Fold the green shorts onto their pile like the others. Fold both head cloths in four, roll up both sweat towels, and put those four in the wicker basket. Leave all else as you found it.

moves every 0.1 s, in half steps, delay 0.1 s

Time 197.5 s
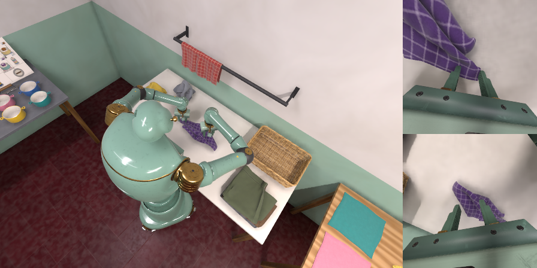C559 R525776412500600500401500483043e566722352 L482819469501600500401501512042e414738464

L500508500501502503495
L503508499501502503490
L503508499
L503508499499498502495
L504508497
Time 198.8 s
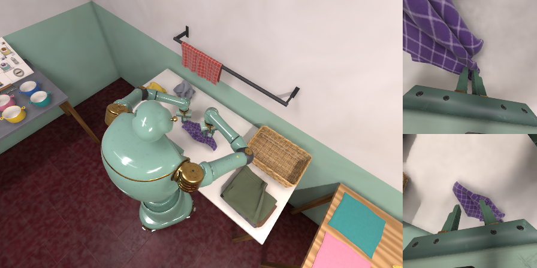C559 R525776412500600500401500483043e566722352 L485819469500600500401500513010e417738463

L503508499500500500495
L505508498
hold
L503508499
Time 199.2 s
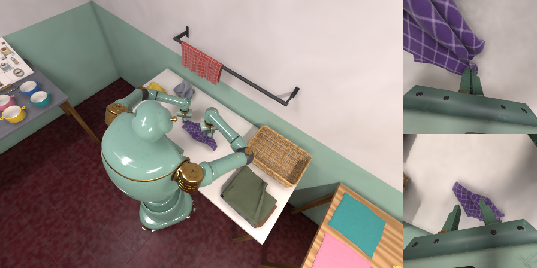C559 R525776412500600500401500483043e566722352 L486819468501600500401501513002e418738463

hold
hold
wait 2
L498498499
L498486499
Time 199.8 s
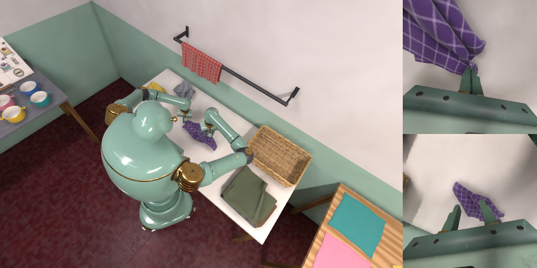C559 R525776412500600500401500483043e566722352 L487819468500600500401500513002e418738463

L500470500
L501458498
L499454497
L498456499
